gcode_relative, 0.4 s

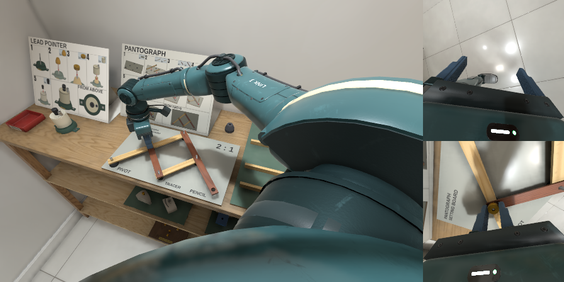R 581 -282 898, 0 -1 -100, -88 48 0, 24. L 200 254 547, -31 47 -82, 92 -6 -39, 110. Base. Head -48 46. Camera 82 -60 1426, 46 -52 -72, -75 -66 0

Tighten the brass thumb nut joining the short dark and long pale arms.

T1 G91 G1 X0.0 Y0.0 Z0.0 A0.0 B0.0 C-0.2 S34.0
